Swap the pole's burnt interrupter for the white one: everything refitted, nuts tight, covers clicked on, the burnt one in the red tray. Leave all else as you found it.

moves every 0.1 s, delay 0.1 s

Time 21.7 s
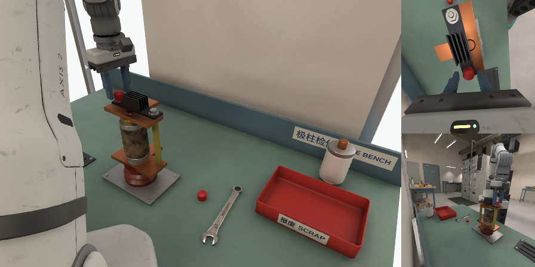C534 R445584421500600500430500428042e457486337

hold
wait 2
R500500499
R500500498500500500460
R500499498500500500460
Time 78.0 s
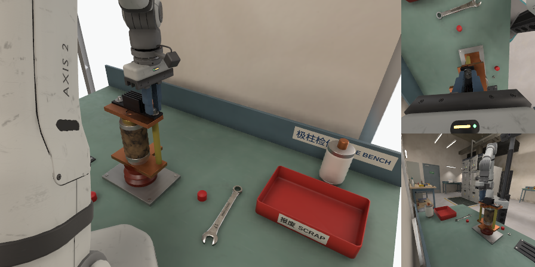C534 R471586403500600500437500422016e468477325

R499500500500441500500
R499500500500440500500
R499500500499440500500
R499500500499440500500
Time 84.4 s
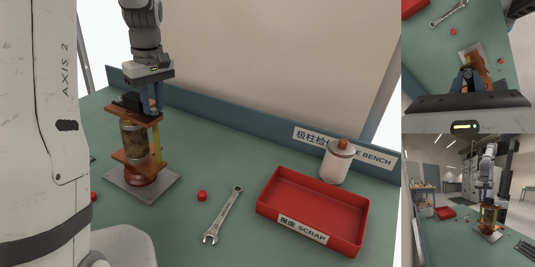C534 R471585403500600500419500441024e468477325

hold
hold
hold
hold
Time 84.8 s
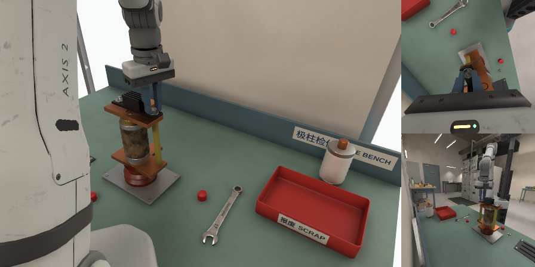C534 R471585403500600500419500442017e468477325

hold
R500500500500488500500
R500500500500466500500
R500500500500449500500
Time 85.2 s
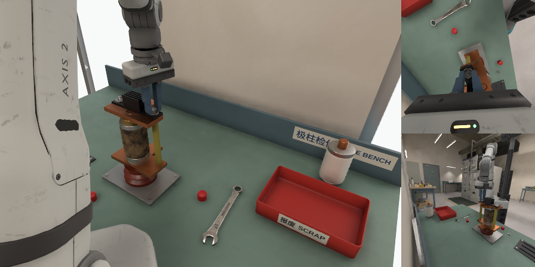C534 R471585403500600500426500433016e468477325

R500500500500443500500
R500500500500443500500
R500500500500442501500
R500500500499442501500
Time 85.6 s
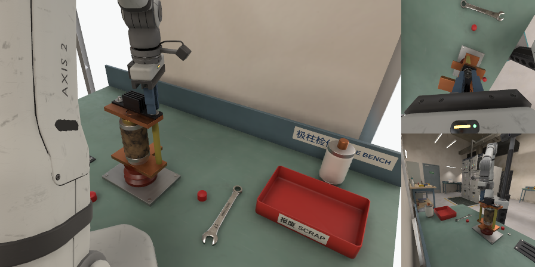C534 R471585403500600500494500400016e468477325

R500500500499442500500
R500500500500442500500
R500500500500442500500
R500500500500442500500
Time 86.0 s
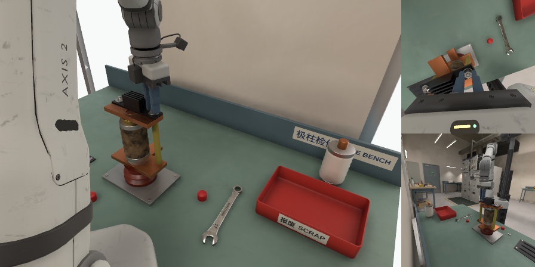C534 R471585403500600500568500427016e468477325

R500500500500442501500
R500500500499442501500
R500500500499442500500
R500500500500442500500
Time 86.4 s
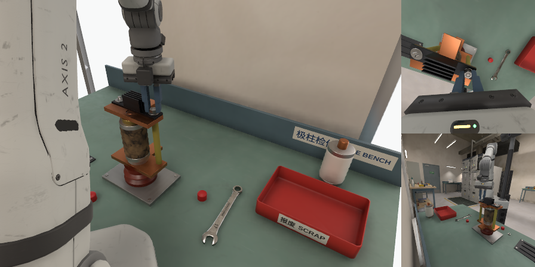C534 R471585403500600500600500498016e468477325

R500500500500442500500
R500500500500442501500
R499500500500442501500
R499500500500442500500
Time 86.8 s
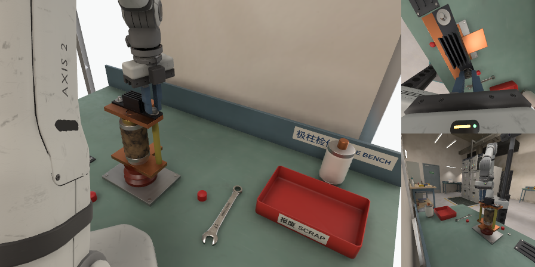C534 R471585403500600500570500571016e468477325

R499500500500442500500
R499500500499442500500
R499500500499442500500
R499500500499442501500
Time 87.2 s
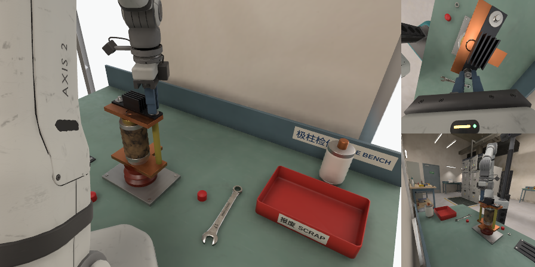C534 R471585403501600500498500600016e468477325

R499500500499442501500
R499500500500442501500
R499500500500442501500
R499500500500454500500
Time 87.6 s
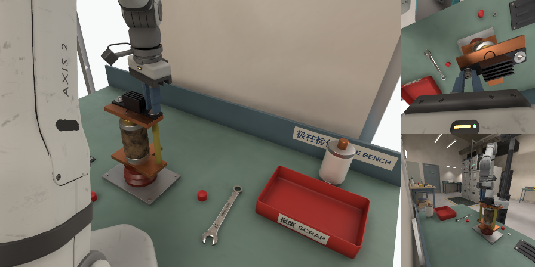C534 R471585403500600500426500568016e468477325

R499500500500475500500
hold
hold
hold
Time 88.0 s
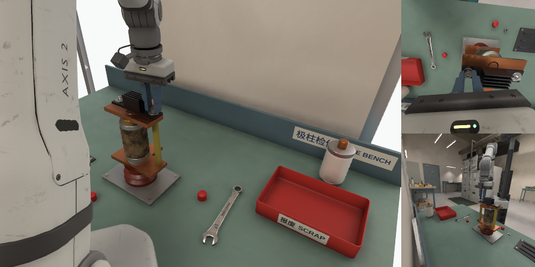C534 R471585403500600500409500541016e468477325

R499500500500500500510
R499500500500500500508
hold
R500500500
R501500500500513500500
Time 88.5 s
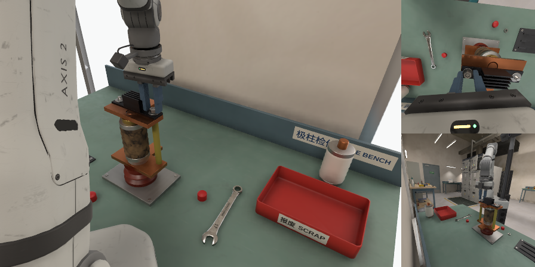C534 R471585403500600500408500540024e468477325

R501500500500534500500
R500500500500551500500
R500500500500557500500
R500499500500558500500
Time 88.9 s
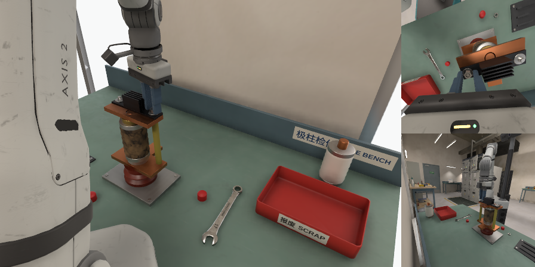C534 R471585403500600500439500579024e468477325

R500499500500558500500
R500500500500558500500
R500500500500558499500
R500500499500558499500
